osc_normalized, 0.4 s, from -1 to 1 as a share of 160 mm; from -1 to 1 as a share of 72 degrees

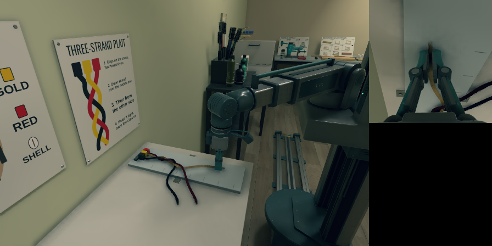R 435 449 807, 0 0 -100, -19 98 0, 5. Base. Camera 314 1060 1271, 34 -83 -43, -93 -37 -2

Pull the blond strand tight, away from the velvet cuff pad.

[0.007, -0.215, 0.110, 0.000, 0.000, 0.170, 1.00, 0.000, 0.000, 0.000]
